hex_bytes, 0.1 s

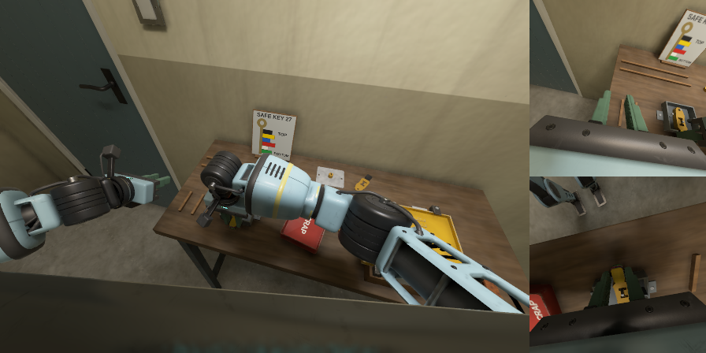R -92 541 303, 0 100 -1, -96 0 27, 26. L -290 443 378, 20 60 77, 97 1 -26, 26. Base. Camera 1421, 0 75 66, 100 0 0

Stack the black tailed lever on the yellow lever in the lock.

8347FE7CF800800800B15800800800800800800C43800800800
